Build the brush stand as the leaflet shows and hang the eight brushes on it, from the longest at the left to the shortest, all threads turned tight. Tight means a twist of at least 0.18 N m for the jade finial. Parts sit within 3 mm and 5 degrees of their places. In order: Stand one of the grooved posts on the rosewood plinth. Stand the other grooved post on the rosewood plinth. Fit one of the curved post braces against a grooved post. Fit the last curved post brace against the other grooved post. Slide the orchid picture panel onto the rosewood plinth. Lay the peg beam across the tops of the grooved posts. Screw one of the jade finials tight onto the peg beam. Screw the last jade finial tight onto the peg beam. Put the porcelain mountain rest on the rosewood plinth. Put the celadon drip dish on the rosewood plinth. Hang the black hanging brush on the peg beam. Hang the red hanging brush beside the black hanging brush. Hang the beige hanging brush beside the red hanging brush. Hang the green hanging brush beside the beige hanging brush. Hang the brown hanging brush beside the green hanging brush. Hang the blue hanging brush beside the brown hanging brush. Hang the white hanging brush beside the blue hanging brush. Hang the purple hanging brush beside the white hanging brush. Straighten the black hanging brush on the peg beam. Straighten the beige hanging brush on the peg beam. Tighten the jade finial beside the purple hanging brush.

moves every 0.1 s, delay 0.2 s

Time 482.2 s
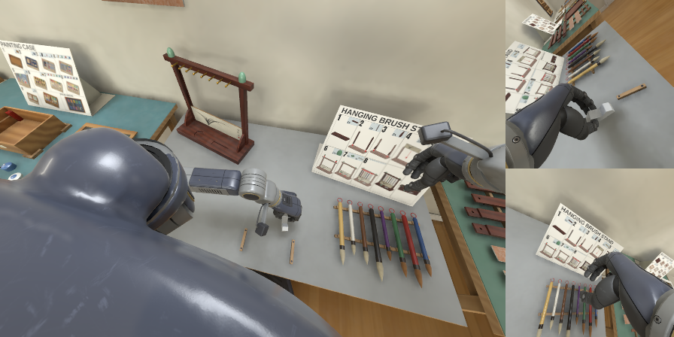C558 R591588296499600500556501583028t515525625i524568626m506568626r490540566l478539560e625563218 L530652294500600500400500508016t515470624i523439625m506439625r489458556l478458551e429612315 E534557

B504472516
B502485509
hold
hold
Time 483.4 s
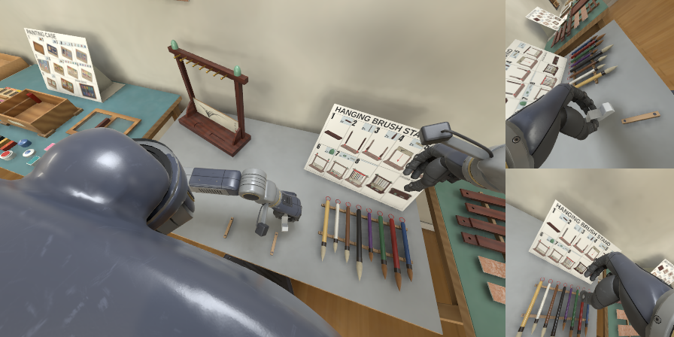C558 R591588295499600500556501583028t515525625i524568626m506568626r490540566l478539560e626563218 L530652294500600500400500508016t515470624i523439625m506439625r489458556l478458551e429612315 E534557

L481494531500490500500
L477493538500488500500
L475492542500486500500
L475491544501484500500
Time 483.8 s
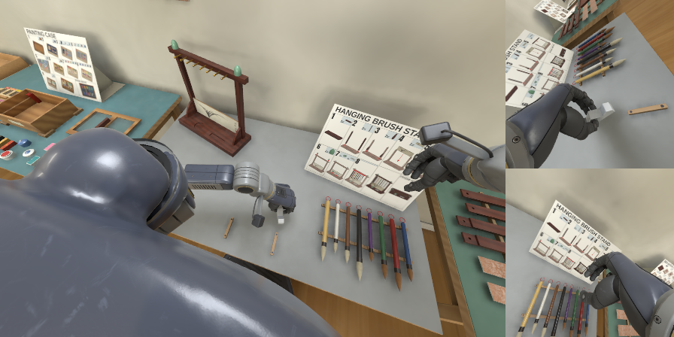C558 R591588295499600500556501583028t515525625i524568626m506568626r490540566l478539560e626563218 L524650305500600500400500496016t515470624i523439625m506439625r489458556l478458551e419606312 E534557

L476489544501484500500
L476489544500484500500
L476490544500484500500
L475491544501485501500
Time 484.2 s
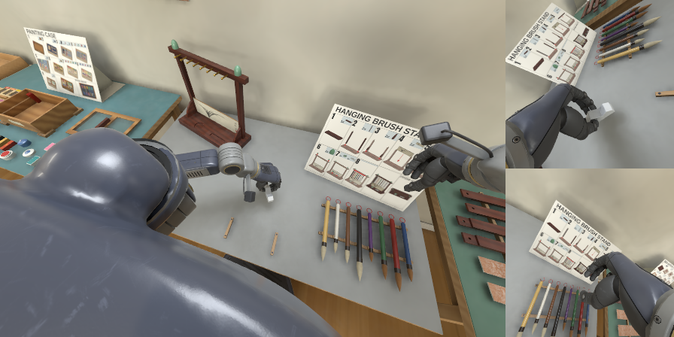C558 R592587295499600500556501583028t515525625i524568626m506568626r490540566l478539560e626563218 L514646325500600501404501472016t515470624i523439625m506439625r489458556l478458551e410600307 E534557

L474492543501486501500
L472494543500486500500
L471497542500487500500
L469499540501489500500
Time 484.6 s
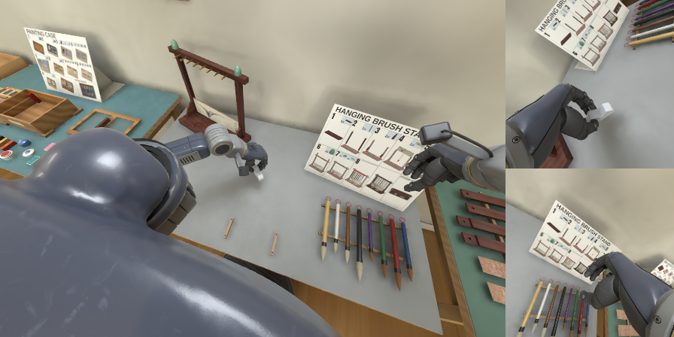C558 R592588295499600500556501583028t515525625i524568626m506568626r490540566l478539560e626563218 L504642342500600501411500454016t515470624i523439625m506439625r489458556l478458551e407597305 E534557

L467502538501491500500
L465505537501492500500
L464506536501492500500
L464507535500493500500e497494501
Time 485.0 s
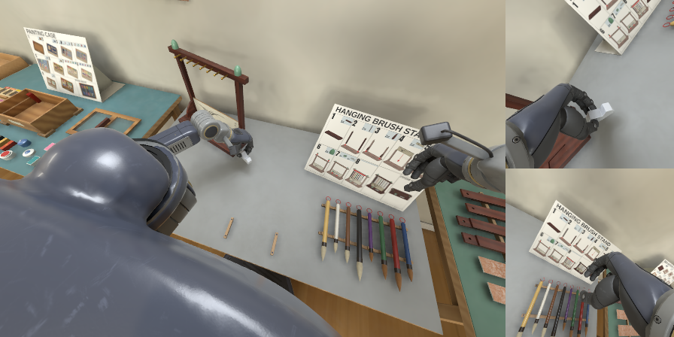C558 R592587295499600500556501583028t515525625i524568626m506568626r490540566l478539560e626563218 L489643363500600501421500438016t515470624i523439625m506439625r489458556l478458551e404594302 E534557

L464508535500494500500e499494504
L464507535501494501500e501497505
L464507535501493501500t500490497i500505499r500499500e503499507
L465508534501493500500e504500509
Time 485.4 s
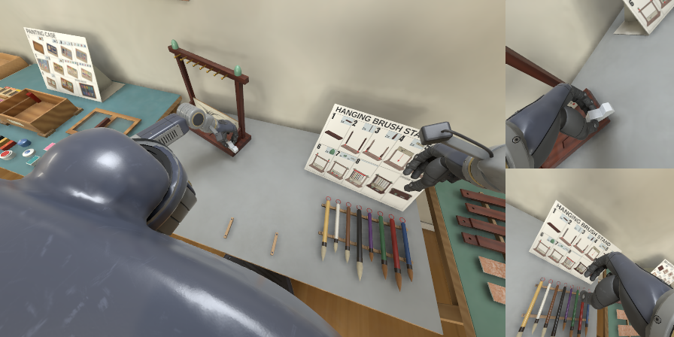C558 R592587295499600500556501583028t515525625i524568626m506568626r490540566l478539560e626563218 L475646377500600501427500431016t515470624i523439625m506439625r489458556l478458551e403593302 E534557

L470509531500494500500
L476510527500495500500
L485511521501497500500
L493512515501498500500
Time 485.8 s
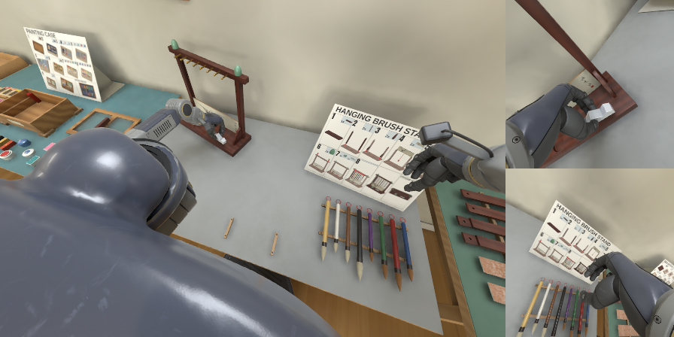C558 R592587295499600500556501583028t515525625i524568626m506568626r490540566l478539560e626563218 L461650392499600501435500424016t515470624i524439625m506439625r490457556l478458551e405592306 E534557

L499511510
L502509505
L502505501
hold
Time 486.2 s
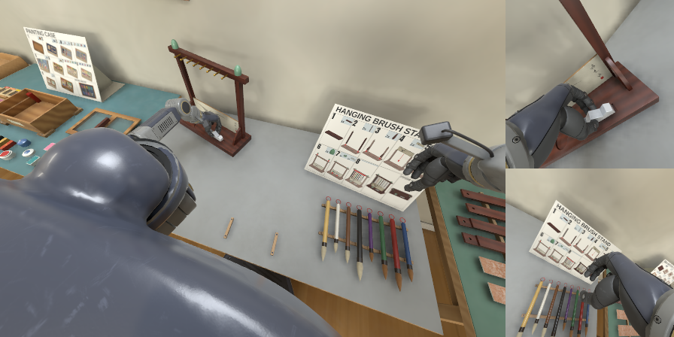C558 R592587295499600499556501583028t515525625i524568626m506568626r490540566l478539560e626563218 L457655400500600501437500422016t515470624i524439625m506439625r490457556l478458551e409595310 E534557

L500499499
hold
L501499499
L501500499500499500500
L502500499
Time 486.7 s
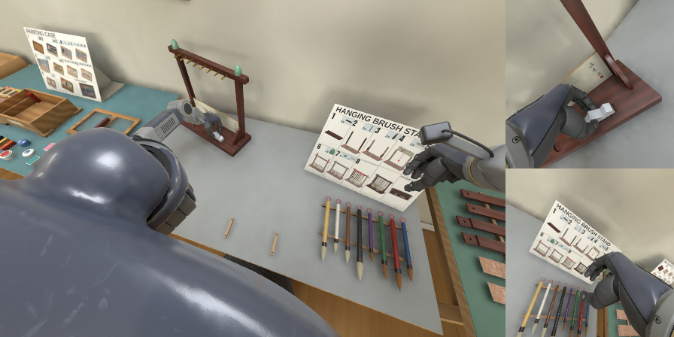C558 R592587295499600499556501583028t515525625i524568626m506568626r490540566l478539560e626563218 L457657401499600501437501422016t515470624i524439625m506439625r490457556l478458551e409595310 E534557

L502501499499499500500
L502501499499499500500
hold
L500499499500499500500
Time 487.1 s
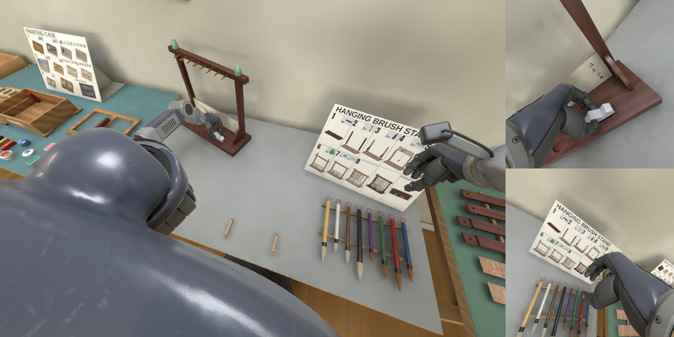C558 R592587295499600499556501583028t515525625i524568626m506568626r490540566l478539560e626563218 L458658401500600500438500421016t515470624i524439625m506439625r490457556l478458551e410596311 E534557

hold
hold
hold
L500499499
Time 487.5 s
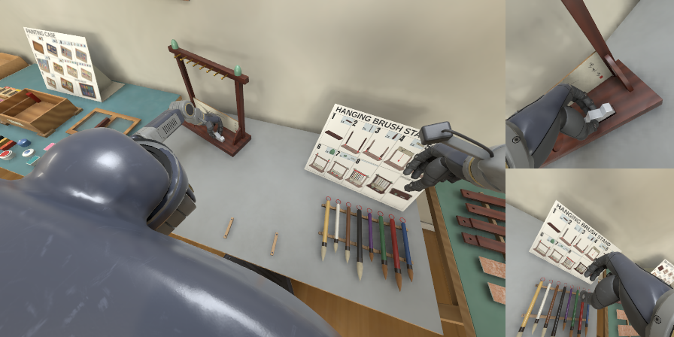C558 R592587295499600499556501583028t515525625i524568626m506568626r490540566l478539560e626563218 L458658401500600500439500421016t515470624i524439625m506439625r490457556l478458551e410596311 E534557

L499500499500500499500
hold
L499501498
L500503498t502490497
L500504499
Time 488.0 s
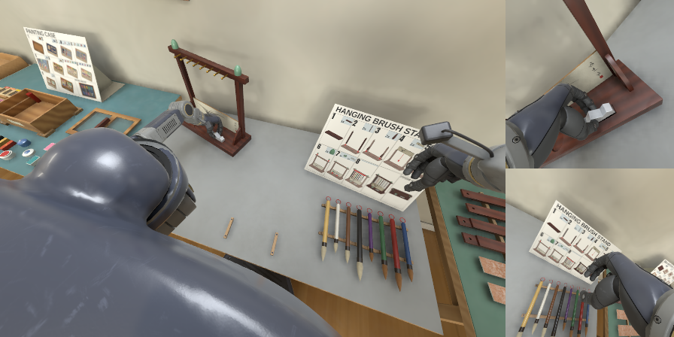C558 R592587295499600499556501583028t515525625i524568626m506568626r490540566l478539560e626563218 L458658401501600500439500421016t515470624i524439625m506439625r490457556l478458551e410596311 E534557

L501503499e501499502
L500503499e501498502
hold
L500498499
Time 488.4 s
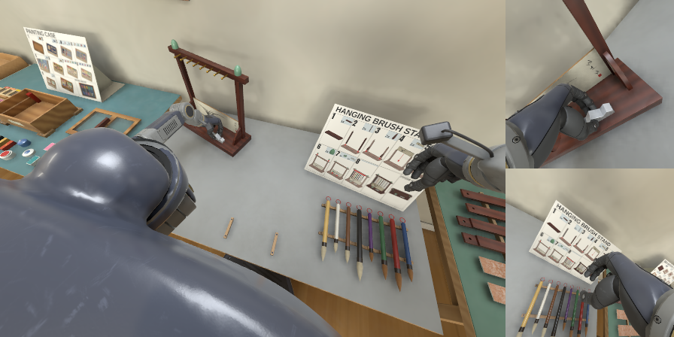C558 R591588295499600499556501583028t515525625i524568626m506568626r490540566l478539560e626563218 L457661401500600500439500421016t516470624i524439625m506439625r490457556l478458551e410596311 E534557

hold
L500498499
hold
hold
hold
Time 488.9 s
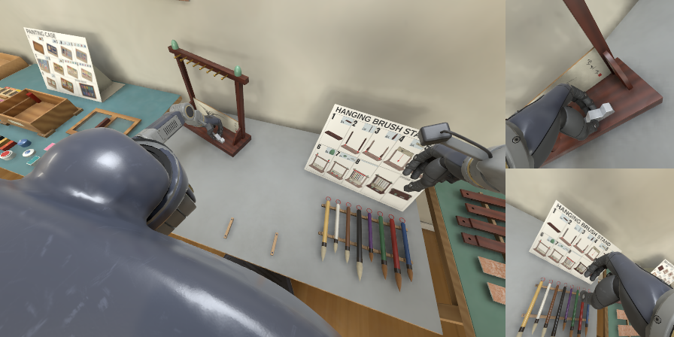C558 R591588295499600499556501583028t515525625i524568626m506568626r490540566l478539560e626563218 L458661401500600500439500421016t516470624i524439625m506439625r490457556l478458551e410596311 E534557

Lt501494499i499503499m500503499
Lt500499500i500501500m500501500
Lt500501500i500499500m500499500
Lt500502500i500497500m500497500
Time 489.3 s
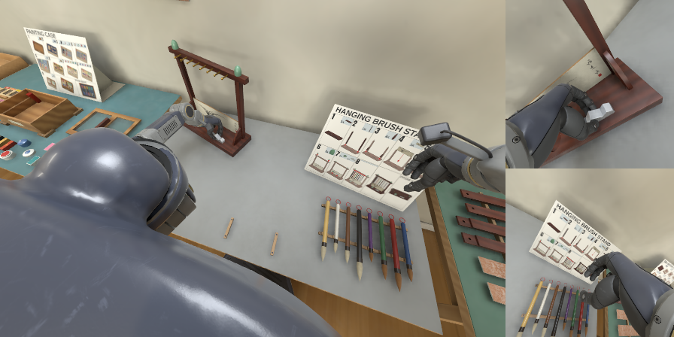C558 R591588295499600499556501583028t515525625i524568626m506568626r490540566l478539560e626563218 L458660401500600500439500421016t516470624i524439625m507439625r490457556l478458551e410596311 E534557

Lt500503500i500496500m500496500
Lt500506500i500492500m500493500r500501502l500501501
Lt500504500m500494500r500502503l501502503
Lt500502500r501503504l501503504
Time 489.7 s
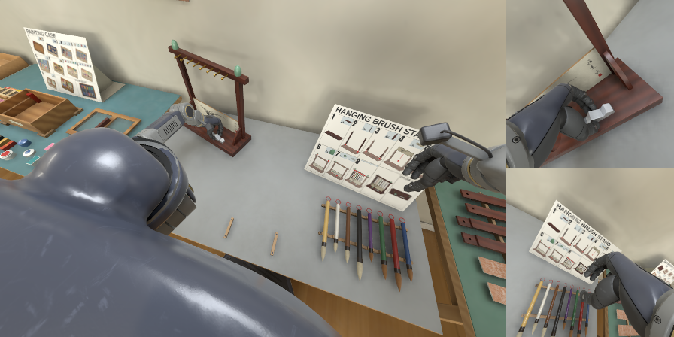C558 R592588295499600499556501583028t515525625i524568626m506568626r490540566l478539560e626563218 L458660401500600500439500421023t515474624i524435626m507435625r490457556l478458551e410596311 E534557

Lr500501506l501501505
hold
L500496499r500500504l500500503
L500491499r500500502
